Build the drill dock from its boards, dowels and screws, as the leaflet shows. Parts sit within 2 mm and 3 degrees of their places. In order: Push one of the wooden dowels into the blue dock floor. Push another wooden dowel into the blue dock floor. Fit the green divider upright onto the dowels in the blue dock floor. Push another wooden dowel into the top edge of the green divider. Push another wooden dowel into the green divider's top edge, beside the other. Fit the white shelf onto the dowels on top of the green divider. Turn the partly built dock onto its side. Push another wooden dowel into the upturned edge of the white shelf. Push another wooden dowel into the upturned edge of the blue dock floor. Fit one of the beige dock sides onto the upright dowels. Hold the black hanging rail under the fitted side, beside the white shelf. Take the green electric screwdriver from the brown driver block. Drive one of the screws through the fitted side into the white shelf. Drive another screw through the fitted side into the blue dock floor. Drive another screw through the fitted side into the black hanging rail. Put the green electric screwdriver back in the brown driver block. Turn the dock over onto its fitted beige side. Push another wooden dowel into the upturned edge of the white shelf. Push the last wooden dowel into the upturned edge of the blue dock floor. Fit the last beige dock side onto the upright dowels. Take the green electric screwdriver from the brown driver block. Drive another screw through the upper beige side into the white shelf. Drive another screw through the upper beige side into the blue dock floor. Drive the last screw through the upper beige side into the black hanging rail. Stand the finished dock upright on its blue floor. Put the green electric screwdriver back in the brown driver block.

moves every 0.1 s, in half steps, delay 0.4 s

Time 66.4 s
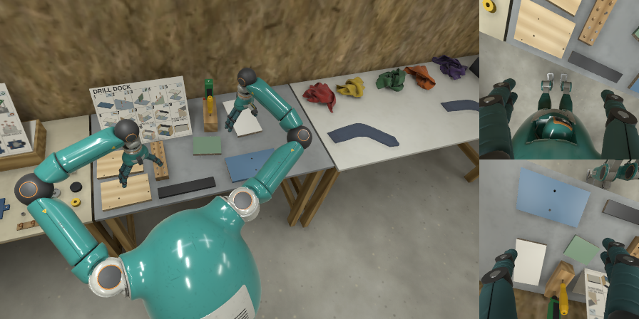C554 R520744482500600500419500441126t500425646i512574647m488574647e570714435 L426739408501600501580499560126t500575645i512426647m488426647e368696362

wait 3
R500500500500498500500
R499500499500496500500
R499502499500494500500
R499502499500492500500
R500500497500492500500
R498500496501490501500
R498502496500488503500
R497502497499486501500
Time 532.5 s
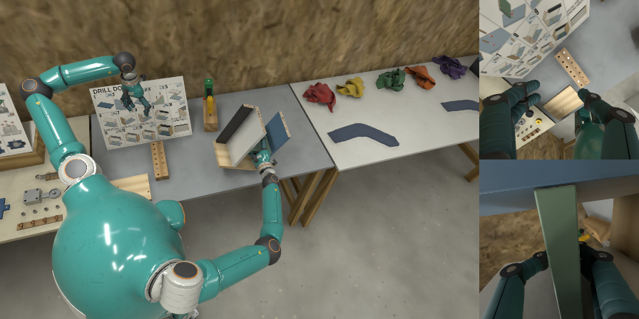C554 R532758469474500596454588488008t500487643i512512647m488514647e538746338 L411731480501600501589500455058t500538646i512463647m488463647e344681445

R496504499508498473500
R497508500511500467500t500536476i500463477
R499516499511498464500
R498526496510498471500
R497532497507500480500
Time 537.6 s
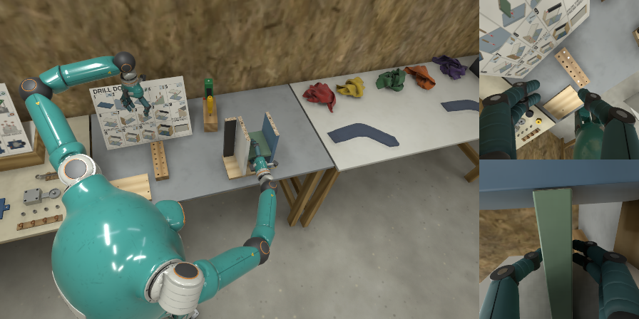C554 R531770469472499596499600501036t500473645i512526647m488526646e530754341 L411731479501600501589500455058t500538646i512463647m488463647e344681445

R510502471
R519504439
R529504408
R532498392500500500500
R531490388493498496500
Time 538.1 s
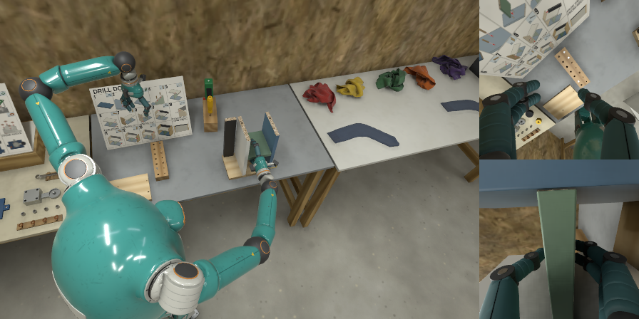C554 R531770469471500596500600500036t500473645i512526647m488526646e531754341 L411731479501600501589500455058t500538646i512463647m488463647e344681445

R524482395482494490500
R516474404471488482500
R511472410463486478500
R512472409460486475500
R510476405459486474500
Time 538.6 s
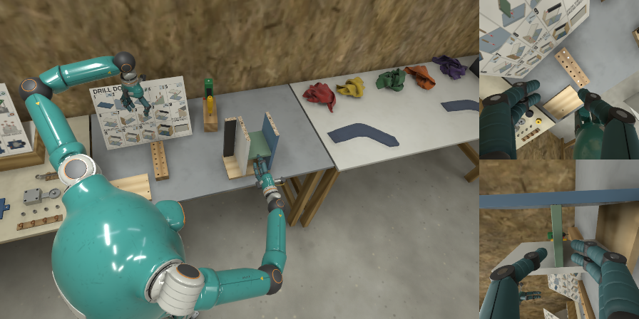C554 R538770444472503596502600498036t500473645i512526647m488526646e542755316 L411731479501600501589500455058t500538646i512463647m488463647e344681445

R510476405458486475500
R510478405458486475500e497352473
R510480407456486474500e487372475
R509482409456486474500e482398476
R509488409456486474500e480420477
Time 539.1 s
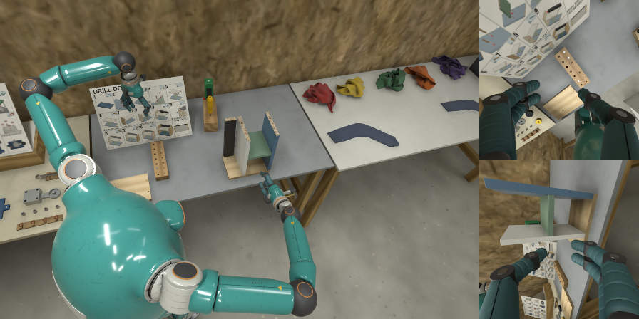C554 R541764418466539585524592467036t500473645i512526647m488526646e556718297 L411731479501600501589500455058t500538646i512463647m488463647e344681445

R509486412457486473500e479434479
R508488413457486473500
R508488413456486474500
R508492413456486474500
R510492417457488473500
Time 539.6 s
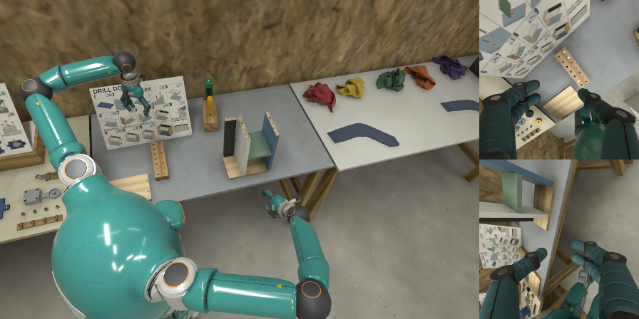C554 R543761392471576558548564441036t500473645i512526647m488526646e553687288 L411731480501600501589500455058t500538646i512463647m488463647e344681445

R507496426460488475500
R506496436465490479500
R504496453474492484500
R504496469482494490500e496488507
R503500484490496493500e498490509
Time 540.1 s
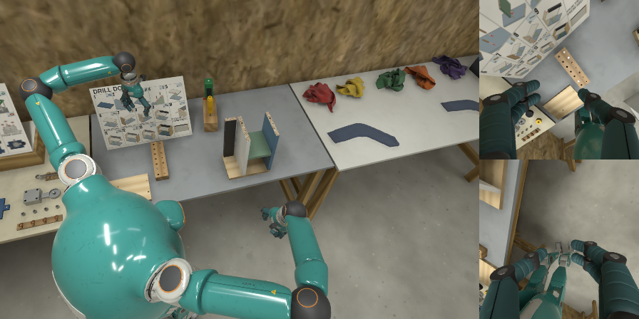C554 R545759367487597522567525430036t500473645i512526647m488526646e548677283 L411731479501600501589500455058t500538646i512463647m488463647e344681445

R501500496
hold
hold
hold
hold
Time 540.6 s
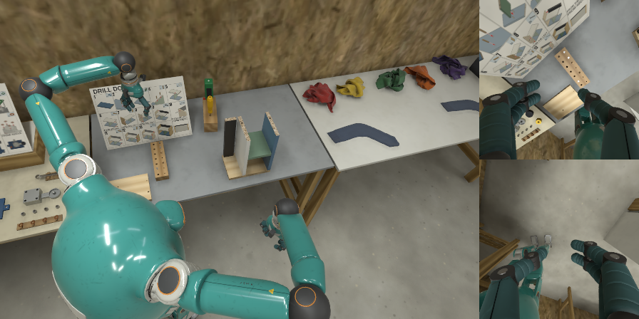C554 R546759355499600501573501432036t500473645i512526647m488526646e547674283 L411731479501600501589500455058t500538646i512463647m488463647e344681445

B501499500
B504495500
B508490500
B512485500
B516480499
B520475499
R503500500 B523471500
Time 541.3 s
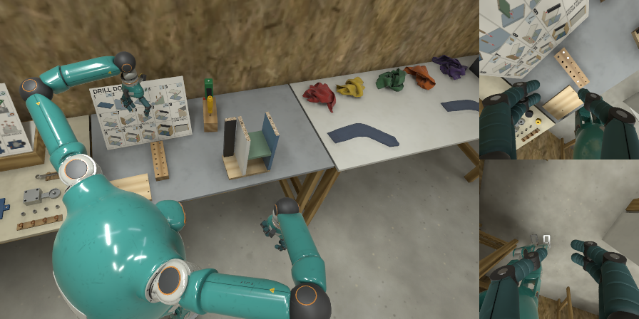C554 R548758355500600500573500432036t500473645i512526647m488526646e548674284 L412731479501600501589499455058t500538646i512463647m488463647e345681445

B525469500
B527467499
B528465499
R500500500 B529464500
B529464500
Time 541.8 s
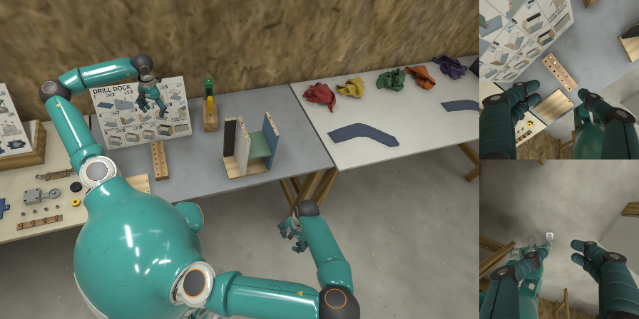C554 R565758353500600500573500432036t500473645i512526647m488526646e563674282 L429731478501600501589500455058t500538646i512463647m488463647e360681444

B529464499
B528465499
B526468500
B523472500
B520475500
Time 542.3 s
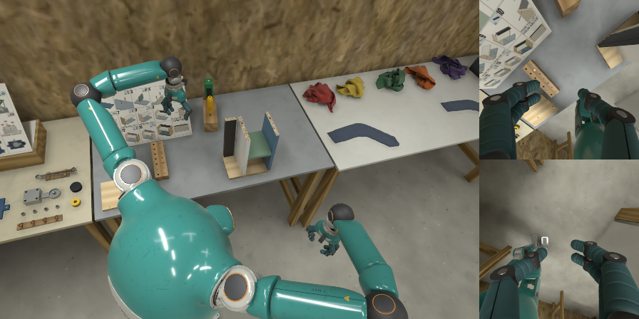C554 R590759351500600500573501432036t500473645i512526647m488526646e588674280 L454731476501600501589500455058t500538646i512463647m488463647e385681442

B517479499
B513483499
B509488500
B505494500
hold
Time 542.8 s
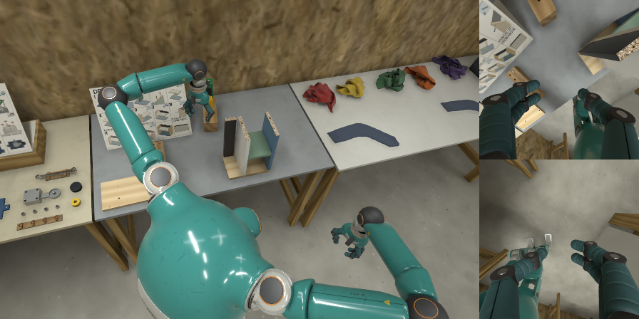C554 R610759349500600500573501432036t500473645i512526647m488526646e609674278 L475731475501600501589500455058t500538646i512463647m488463647e407681441

hold
hold
hold
hold
L483518495500492500500t500492500i500508500m500508500
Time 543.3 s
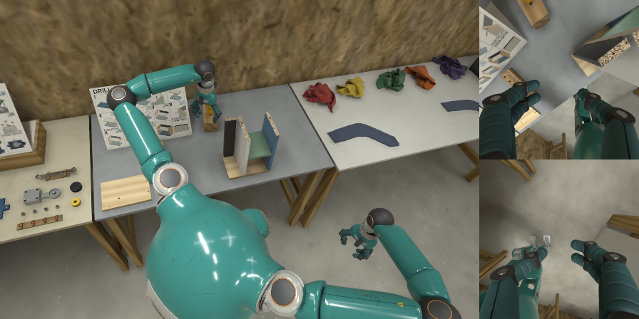C554 R616758348500600500573501431036t500473645i512526647m488526646e616674277 L481731474501600501589500454058t500538646i512463647m488463647e414681440

L461538489500484500500t500488500i500512500m500512500
L441558482500476500500t500487500i500512500m500512500
L431570478500472500500t500487500i500512500m500513500
L427576477500470500500t500487500i500512500m500513500
L424578477500468500500t500494500i500511500m500506500
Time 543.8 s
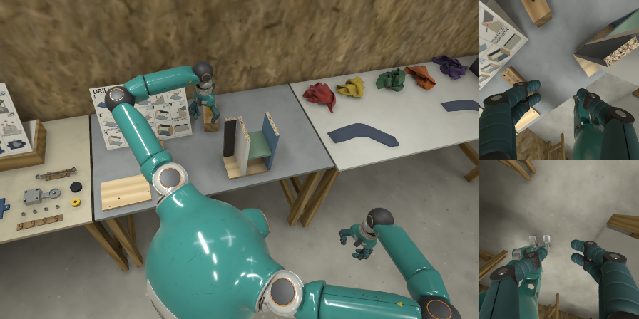C554 R616759348500600500573501431036t500473645i512526647m488526646e616674278 L478734474501600501591500458051t500534646i512466647m488466647e413682439

L425578476499468499500t500495500i500505500m500506500
L427576477499468499500t500496498i500502499m500503499
L425576479499468501500t500488495i500507497m500509497e469504456
L425576479499468501500t500499500i500502500m500502500
L427576477500468500500
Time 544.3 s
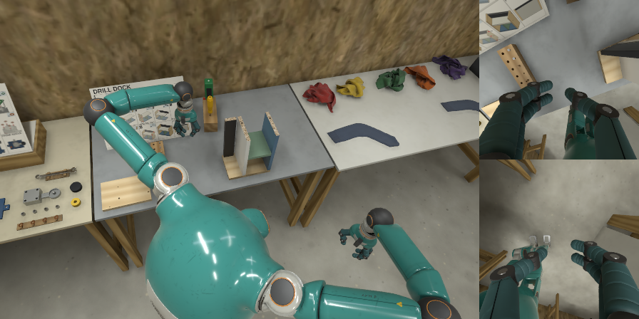C554 R616758348500600500573501431036t500473645i512526647m488526646e616674278 L459754468500600501599500485017t500518646i512484647m488483647e399684427

L428574478500470500500
L439568481500474500500
L454560486501480501500
L474550493501488501500e502506507
L490538499
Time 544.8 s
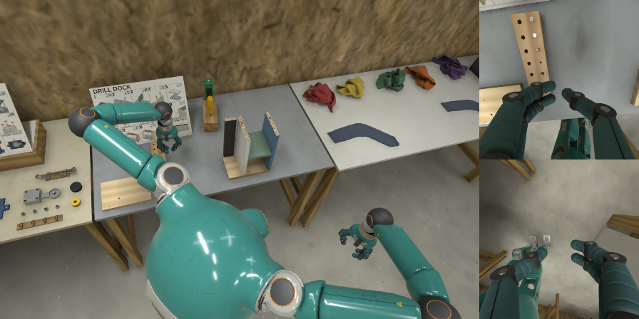C554 R616758348500600500573501431036t500473645i512526647m488526646e616674277 L438775462500600500599500515010t500514645i512486646m488487647e391684415

L497522500
hold
hold
hold
L501506501
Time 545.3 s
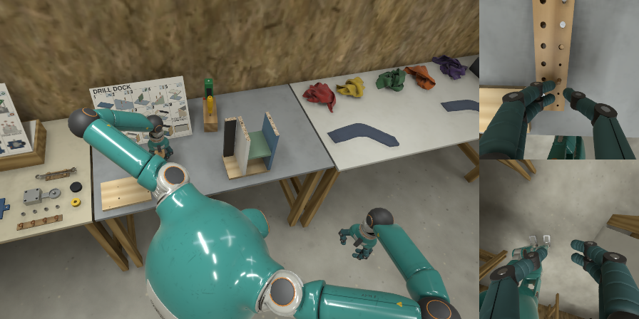C554 R616759348500600500573501431036t500473645i512526647m488526646e616674278 L429789460500600500596500527011t500515646i512486647m488487647e391684415

L501512501499500499500
L500520500
L500524500
L500520500
L501510501
L500504500
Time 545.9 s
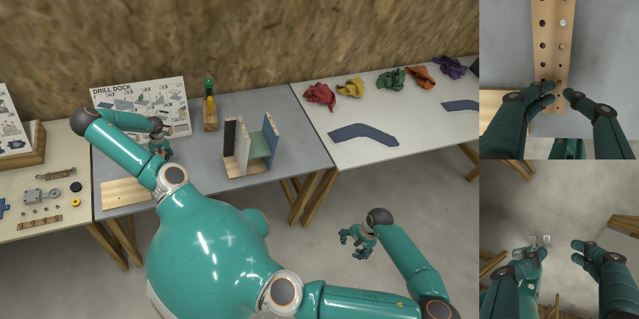C554 R616758348500600500573501431036t500473645i512526647m488526646e616674277 L429791460500600500596500527011t500515646i512486647m488487647e392684417

hold
hold
hold
hold
hold
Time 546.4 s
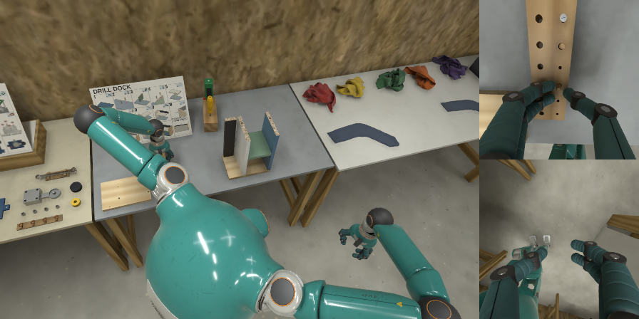C554 R616758348500600500573500431036t500473645i512526647m488526646e616674277 L430795460500600500596500527011t500515646i512486647m488487647e393684420

L499500501
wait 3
Lt500495500i500505500m500505500
hold
Lt500494500i500505500m500506500
Lt500494500i500505500m500506500
Lt500499500i500501500m500501500
Lt500497498i500503498m500502498
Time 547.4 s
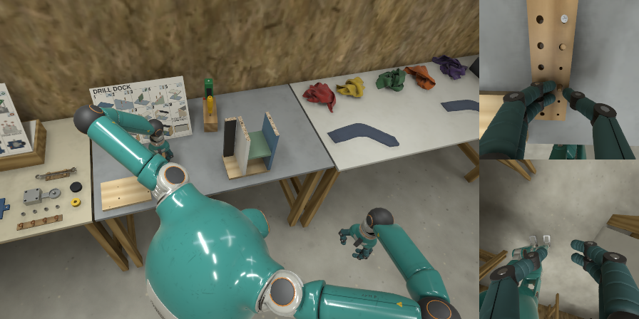C554 R616758348500600500573501431036t500473645i512526647m488526646e616674277 L429795460500600500596500527007t500513646i512488647m488488647e393684420

Lt500496497i500504497
Lt500494498i500506498m500503499
hold
Lt500496499
hold
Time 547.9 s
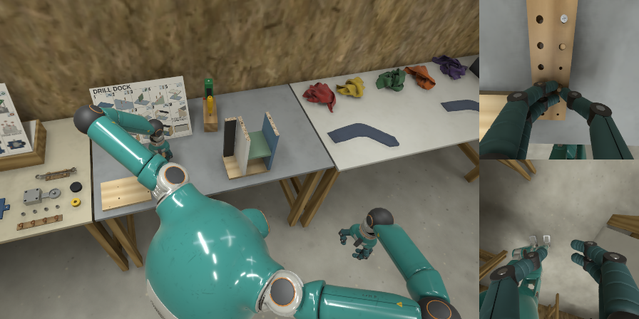C554 R616758348500600500573501431036t500473645i512526647m488526646e616674277 L429795460500600500596500527000t500509646i512490647m488494646e393684420

hold
hold
hold
hold
hold
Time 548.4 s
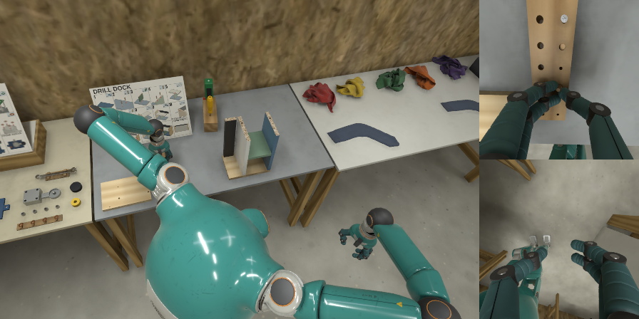C554 R616758348500600500573501431036t500473645i512526647m488526646e616674277 L429795460500600500596500527000t500508646i512490647m488496646e393684420

hold
hold
hold
hold
hold
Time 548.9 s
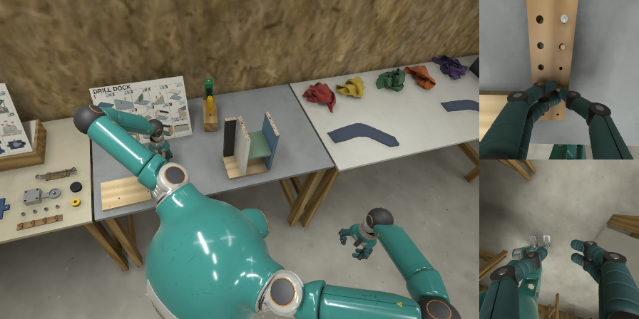C554 R616758348500600500573501431036t500473645i512526647m488526646e616674277 L429795460500600500596500527000t500508646i512490647m488496646e393684420

hold
hold
hold
hold
hold
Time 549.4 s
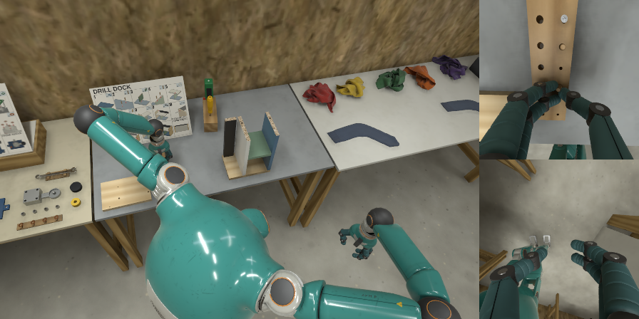C554 R616758348500600500573501431036t500473645i512526647m488526646e616674277 L429795460500600500596500527000t500508646i512490647m488496646e393684420

hold
hold
L500494500
L500486500
L500474500
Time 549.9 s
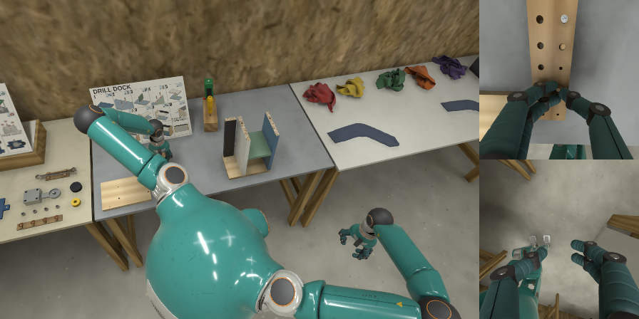C554 R616758348500600500573501431036t500473645i512526647m488526646e616674277 L429795460500600500596500527000t500508646i512490647m488496646e393684420

L501464501
L513452498
L531442495e487500478
L555438493500498500500e495504493
L575440492e505504512
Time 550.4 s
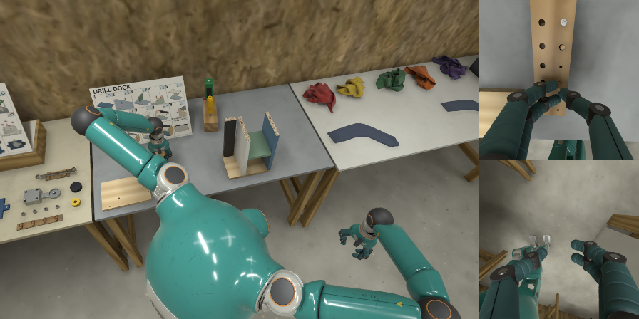C554 R616758348500600500573500431036t500473645i512526647m488526646e616674277 L429791460500600500596500527000t500508646i512490647m488496646e392684417

L583440491499498501500
L585438492
L583438494500496500500
L581436497500494500500t500497499i500507497
L581434497499494499500
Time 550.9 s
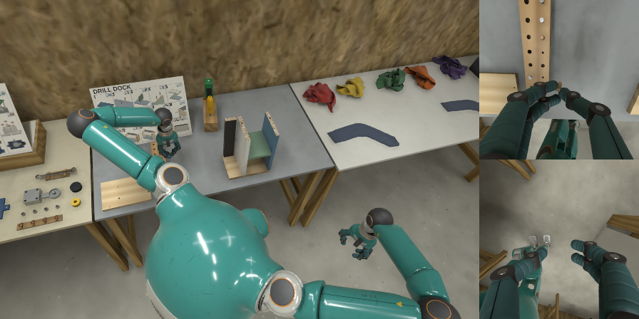C554 R616758348500600500573500431036t500473645i512526647m488526646e616674278 L443775458500600500596500528000t500508646i512490647m488496646e391684414

L579432501499494499500
L578432506500492500500
L580434510500492500500
L582436514500490500500
L580436518500490500500
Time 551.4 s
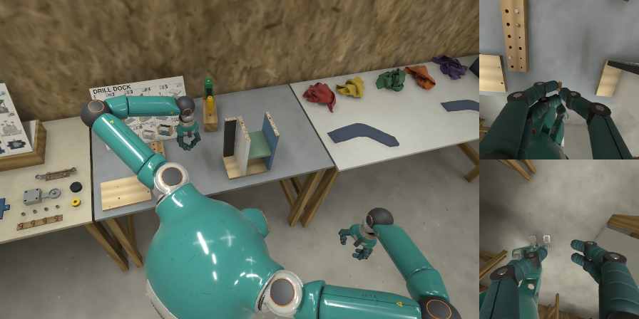C554 R616758348500600500573500431036t500473645i512526647m488526646e616674278 L466757457501600500594499533000t500508646i512491647m488496646e397684425

L582440522500490500500
L584442527500490500500e580482545
L584444529500490500500
L584446532500490500500
L584452535500490500500
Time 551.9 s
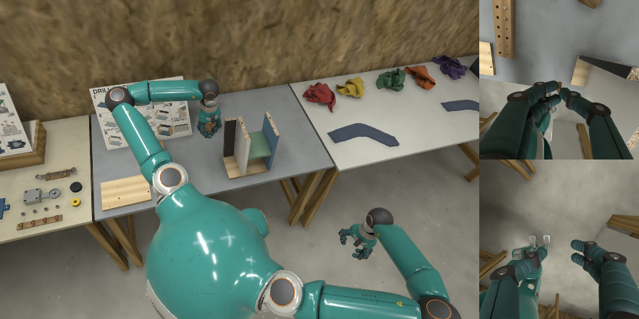C554 R616758348500600500573500431036t500473645i512526647m488526646e616674278 L488738460501600500591499541000t500508646i512491647m488496646e413682440

L580456534500490500500
L562474526501492499500
L542494516503494500500
L522512509
L509522505
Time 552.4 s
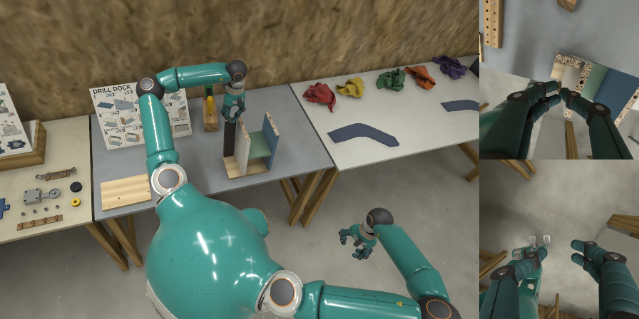C554 R616759348500600500573500431036t500473645i512526647m488526646e616674278 L511724468500600499587500550000t500508646i512491647m488496646e437678450

L503518503
hold
hold
hold
L501514501497500506500e513496501
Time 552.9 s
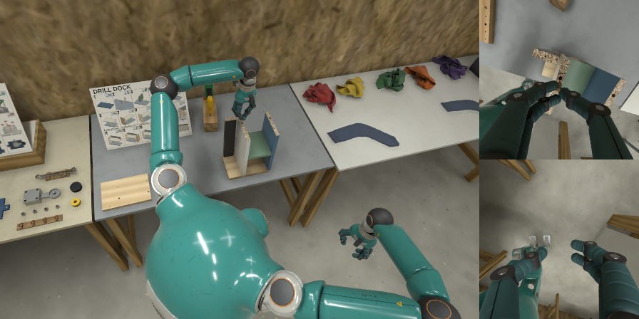C554 R616758348500600500573500431036t500473645i512526647m488526646e616674278 L519725472500600500585500553000t500508646i512491647m488496646e448678453

L504526504495500512500
L504518504
hold
L499500499
L499500499
hold
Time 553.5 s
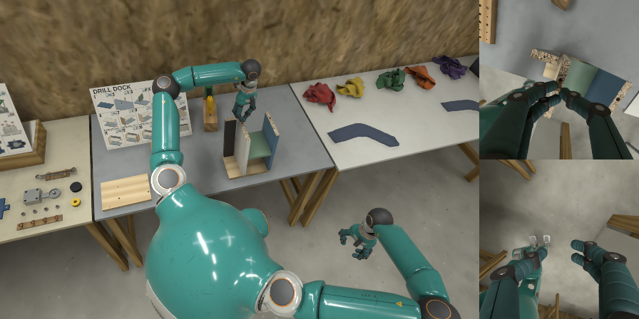C554 R616759348500600500573500431036t500473645i512526647m488526646e616674278 L520728472496600498585505553000t500508646i512491647m488496646e451678453

hold
L501502501
L499504501
L499508501
L500508500
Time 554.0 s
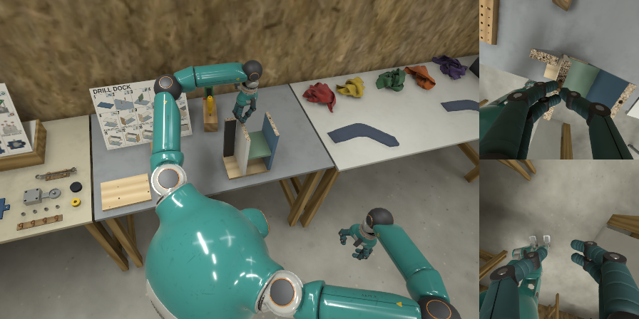C554 R616758348500600500573501431036t500473645i512526647m488526646e616674278 L520728472495600498585505553000t500508646i512491647m488496646e451678453

L500508500
L500508500
L500506500
L500506500
L500506500499500501500
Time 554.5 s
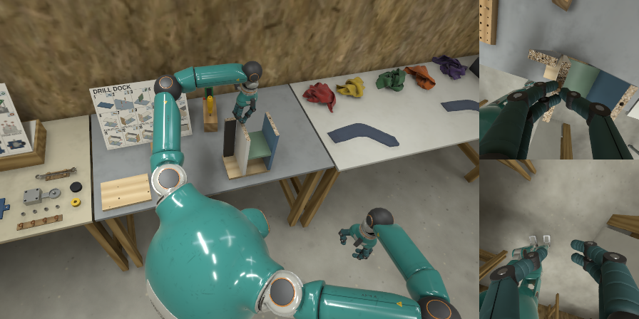C554 R616758348500600500573500431036t500473645i512526647m488526646e616674278 L520730472495600498585505553000t500508646i512491647m488496646e451679453

hold
hold
hold
Lt500498499i500503499
Lt500499500i500501500
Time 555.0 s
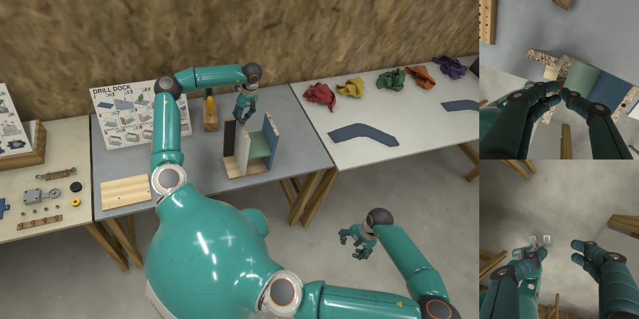C554 R616758348500600500573501431036t500473645i512526647m488526646e616674278 L520731472495600498585506553000t500508646i512491647m488496646e451679453

Lt500502500i500498500m500498500
Lt500503500i500497500m500497500
Lt500504500i500496500m500495500
Lt500508500i500493500m500490501
Lt500513500i500487500m500484501
Li500491500
hold
Lm500496500
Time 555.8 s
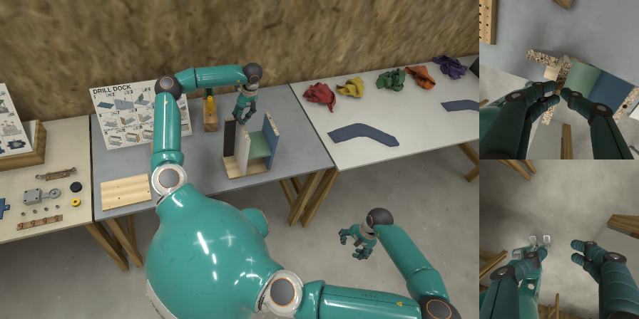C554 R616758348500600500573501431036t500473645i512526647m488526646e616674278 L520731472494600497585506553003t500511646i512488647m488494646e451679454

Lm500498500
hold
hold
hold
L499514501503500497500t500506499i500494499m500494500
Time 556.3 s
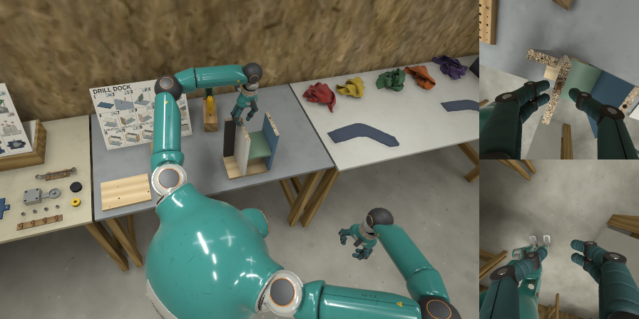C554 R616758348500600500573501431036t500473645i512526647m488526646e616674278 L519731472494600497585506553029t500524646i512477647m488478647e451679454

L496528504503500494500
L493542505501500493500
L495552506503500494500t500502500i500497500
L497558503
L500558500501500499500
L500556500
L500554500
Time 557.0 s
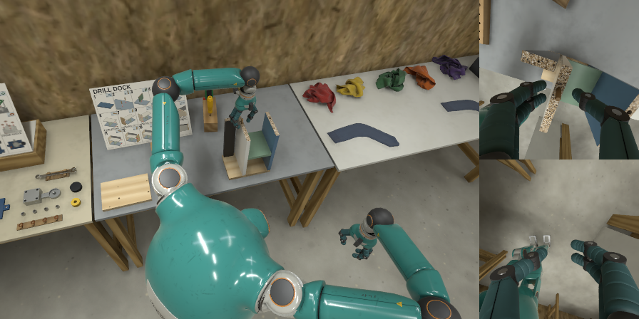C554 R616758348500600500573501431036t500473645i512526647m488526646e616674278 L519737473498600499585502553040t500529645i512472646m488472647e448681454

L500546500
L499534499
L499528499
L497534500
L497536500
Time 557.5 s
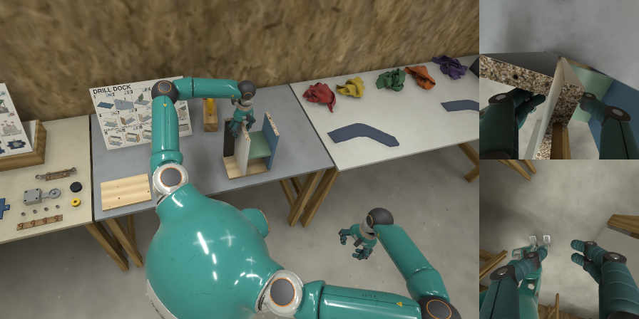C554 R616758348500600500573501431036t500473645i512526647m488526646e616674278 L519752474499600500585501553042t500530645i512471646m488471647e447687455

L497536500499500501500
L496534499
hold
hold
hold
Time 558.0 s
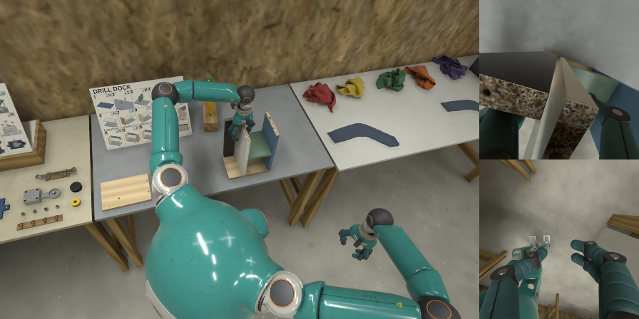C554 R616759348500600500573501431036t500473645i512526647m488526646e616674278 L519757474501600501585499553042t500530645i512471646m488471647e447689456

hold
L496534499e506504503
L496538499
L496540499
L493542499
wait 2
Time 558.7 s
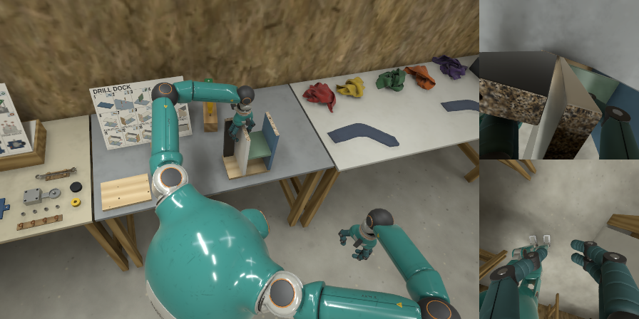C554 R616759348499600500573501431036t500473645i512526647m488526646e616674278 L519757474501600501585499553042t500530645i512471646m488471647e447689456

hold
L494540500
L494542500
hold
L493542499
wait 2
L493514499t500492500i500508500m500508500
L493484499t500488500i500511500m500512500
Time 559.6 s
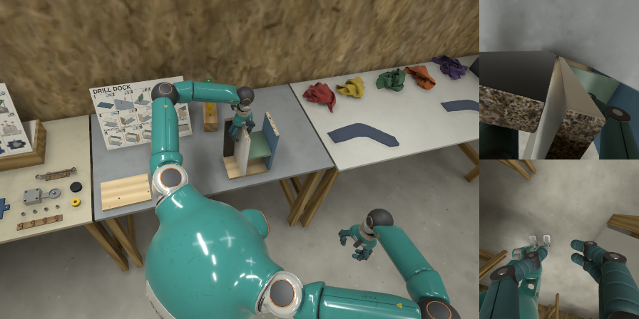C554 R616759348500600500573501431036t500473645i512526647m488526646e616674278 L519758474502600501585498553042t500530645i512471646m488471647e447689456

L497440500t500488500i500512500m500512500
L500398500t500496499i500503499m500503499
L499386499t500483493i500513496m500514495
L499398504t500470483i500523489m500525488
L493426523499502501500t500460472i500533483m500534482e509472492
L481450539499504501500t500471479i500523488m500527485
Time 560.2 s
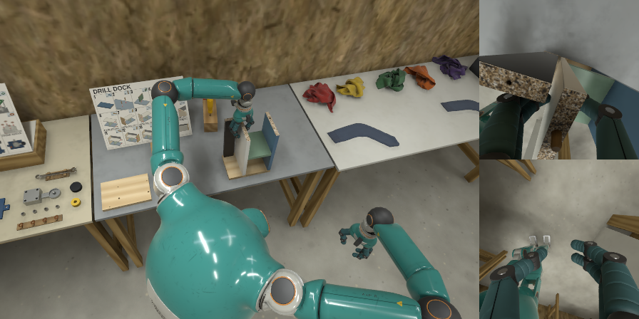C554 R616758349500600501573500431036t500473645i512526647m488526646e616675277 L519749474500600500585500553021t500519645i512481646m488481647e446687456

L458470562499508501500t500483490i500517492m500518492
L438484576500510500500t500520512i500487508m500487508
L421506574500510500500
L410524562500512500500
L403540542500510500500
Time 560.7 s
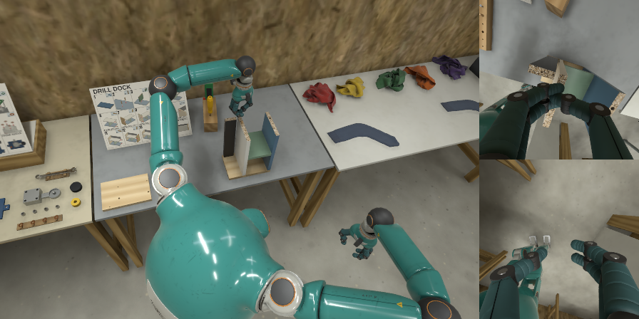C554 R616758348500600501573501431036t500473645i512526647m488526646e616674277 L515727479500600500586500551000t500495634i512499639m488500639e446679453

L402552525501508501500
L404560511500508503500
L405566501499508501500i500499500m500499500
L408570492500508500500
L411570485500506500500
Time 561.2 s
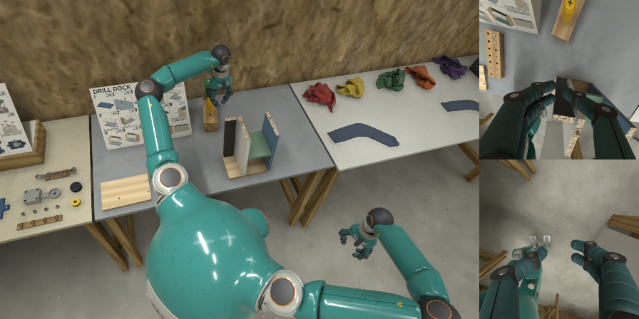C554 R616758348500600501573501431036t500473645i512526647m488526646e616674277 L492731496500600500591500542010t500515645i512487647m488487647e435682451

L414570479500506500500
L414572474500506500500
L415572469499506499500
L417572466
L419570462500504500500
